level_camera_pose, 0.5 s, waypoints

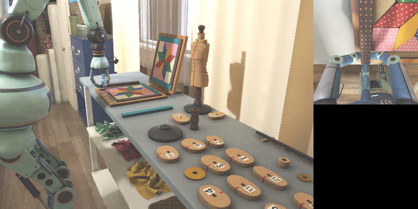R -292 354 1322, 1 100 1, -6 1 -100, 23, tips 0 -20 146, 17 10 145, -16 9 145. Base. Camera 394, 0 33 94, 100 1 0
R427589581501600501494501400023t500500500i500500500m500500500 B500500500

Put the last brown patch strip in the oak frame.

R427590581501600501494501400008t500510496i487490492m511494495
